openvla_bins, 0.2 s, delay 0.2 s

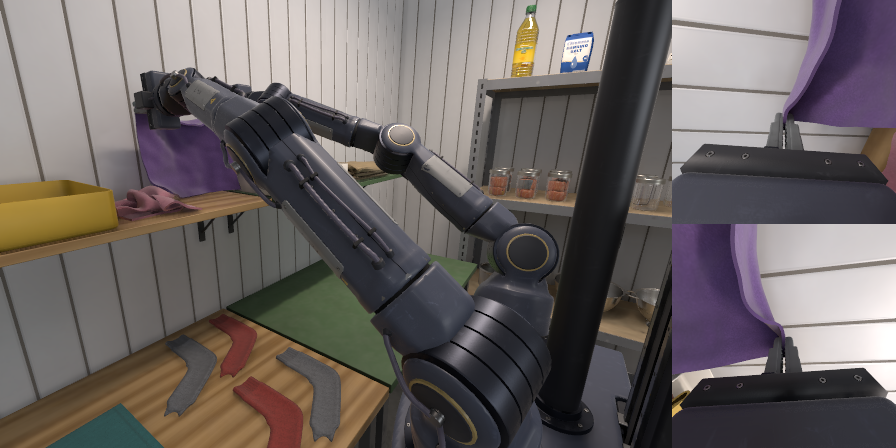R -329 -314 901, -82 -9 57, -5 -97 -23, 3. L -449 -268 736, -82 -9 57, 5 97 23, 3. Base. Camera 585, 1 -96 -27

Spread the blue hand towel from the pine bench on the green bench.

127 133 131 127 129 125 8 127 134 130 126 129 125 6 128 128 128
